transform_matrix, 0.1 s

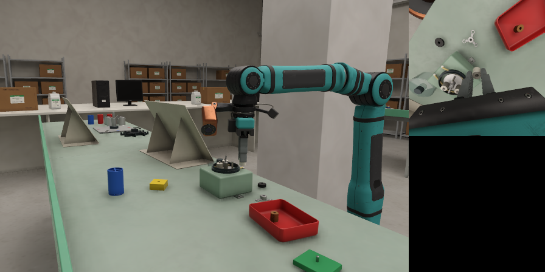R 644 33 1035, 0 1 -100, 39 92 1, 19. Camera 1079 773 1248, -38 -91 -17, -92 39 0
matrix: -0.923 0.386 0.003 0.644 0.386 0.923 0.008 0.033 0.000 0.009 -1.000 1.035; gripper: 0.019

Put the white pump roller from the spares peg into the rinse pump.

matrix: -0.923 0.385 0.002 0.635 0.385 0.923 -0.001 -0.033 -0.002 0.000 -1.000 1.038; gripper: 0.000
